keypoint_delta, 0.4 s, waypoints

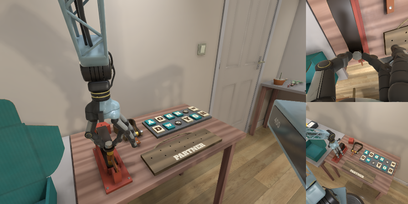R -175 348 460, 0 100 0, 98 0 20, 23, tips 0 -24 175, 30 100 175, 0 22 178, -30 95 176. Camera 497, -1 38 93, 100 2 0

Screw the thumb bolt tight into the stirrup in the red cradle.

R500498500496499498505500499t500496500i500500500m500504500r500501500
